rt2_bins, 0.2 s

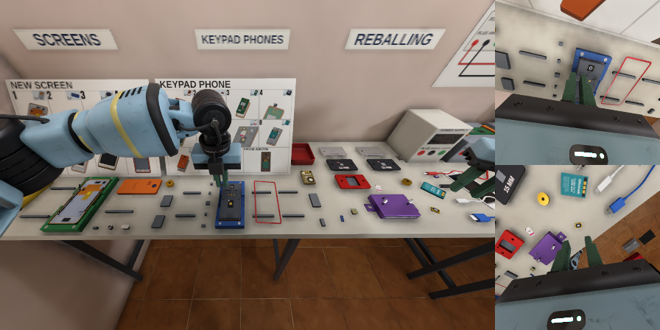R 455 -530 953, 1 0 -100, -49 -87 0, 28. L 512 71 914, 0 0 -100, 1 -100 0, 8. Base. Head 0 44. Camera 211 0 1271, 72 0 -69, 0 -100 0

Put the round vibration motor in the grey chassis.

0 128 128 128 128 128 128 190 126 108 126 128 128 128 242 128 128 128 128 128
